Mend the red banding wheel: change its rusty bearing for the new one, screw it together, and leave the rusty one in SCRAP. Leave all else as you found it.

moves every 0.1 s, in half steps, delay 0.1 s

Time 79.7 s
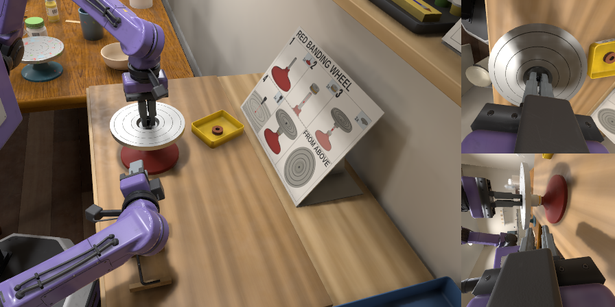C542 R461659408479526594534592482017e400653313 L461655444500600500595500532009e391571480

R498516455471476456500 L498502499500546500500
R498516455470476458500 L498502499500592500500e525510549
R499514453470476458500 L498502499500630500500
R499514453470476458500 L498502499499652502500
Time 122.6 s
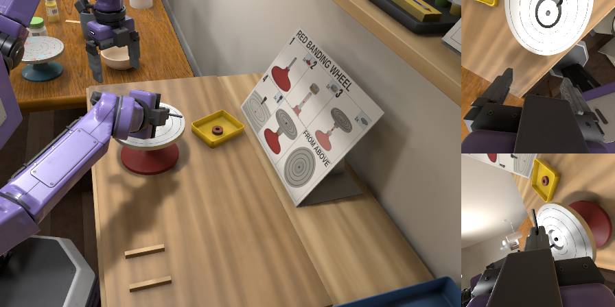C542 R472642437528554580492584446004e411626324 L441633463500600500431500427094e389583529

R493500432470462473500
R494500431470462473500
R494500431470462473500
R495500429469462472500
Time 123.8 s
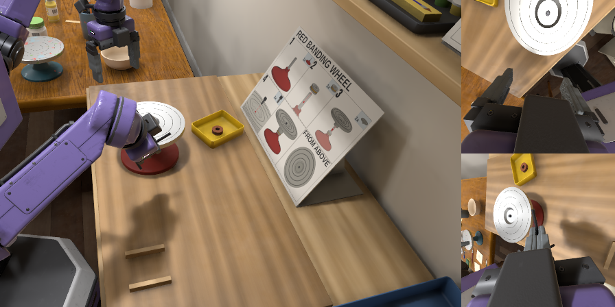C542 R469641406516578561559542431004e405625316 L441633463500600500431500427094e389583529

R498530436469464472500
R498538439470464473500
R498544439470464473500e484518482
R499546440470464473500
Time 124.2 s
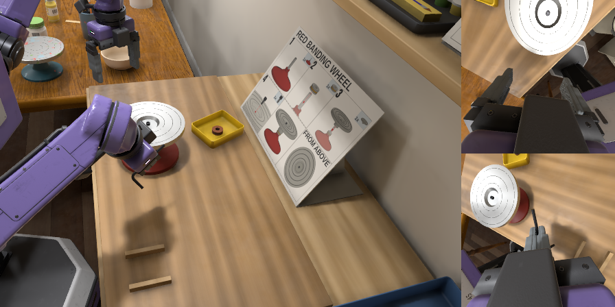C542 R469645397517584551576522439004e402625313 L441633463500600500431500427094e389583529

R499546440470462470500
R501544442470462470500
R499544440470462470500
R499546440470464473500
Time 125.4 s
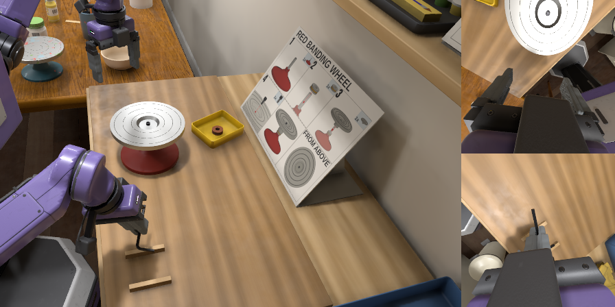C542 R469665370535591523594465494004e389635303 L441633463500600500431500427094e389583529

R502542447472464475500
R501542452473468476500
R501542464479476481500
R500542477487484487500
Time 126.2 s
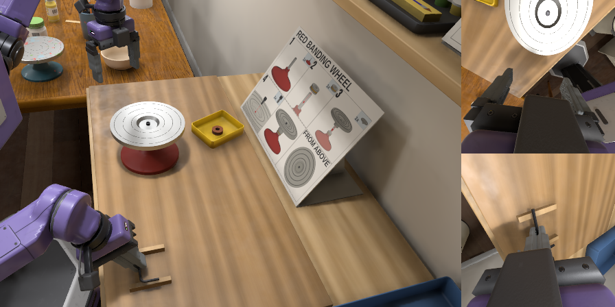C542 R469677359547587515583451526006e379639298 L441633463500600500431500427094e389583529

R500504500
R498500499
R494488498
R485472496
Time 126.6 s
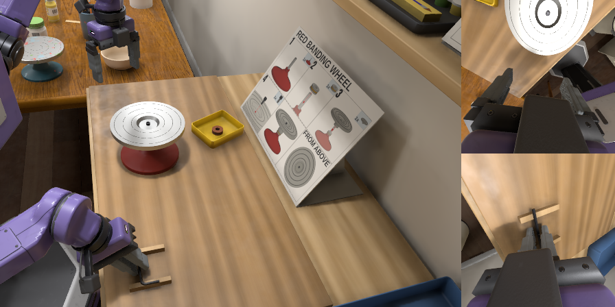C542 R469679359547587515583451526015e379639298 L441633463500600500431500427094e389583529

R477446494
R471420492500500500540
R473396491500500500540
R478384492500500500540e500476500
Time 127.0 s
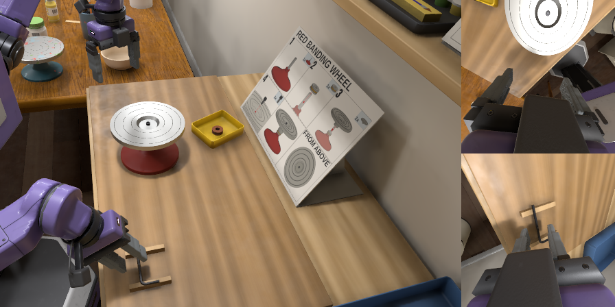C542 R466671358547587515583450526051e377637297 L441633463500600500431500427094e389583529

R485392496500500500539
R490412497
R496442499
hold
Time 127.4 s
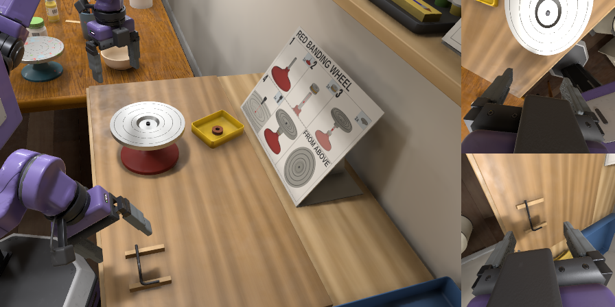C542 R463655357547587515583450526094e377634297 L441633463500600500431500427094e389583529

hold
R500496500
hold
hold
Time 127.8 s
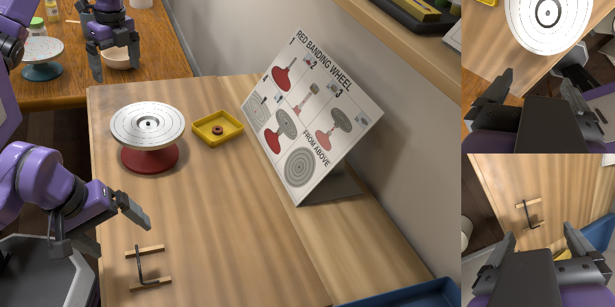C542 R463653357547587515583450526094e377633297 L441633463500600500431500427094e389583529

hold
hold
hold
hold
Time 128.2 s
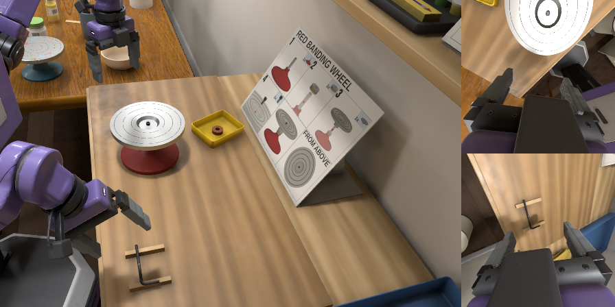C542 R463653357547587515583450526094e377633297 L441633463500600500431500427094e389583529

hold
hold
hold
hold
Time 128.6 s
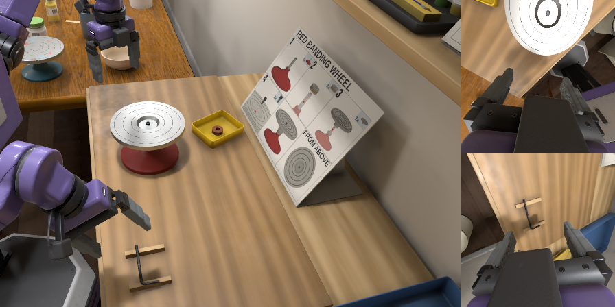C542 R463653357547587515583450526094e377633297 L441633463500600500431500427094e389583529

done
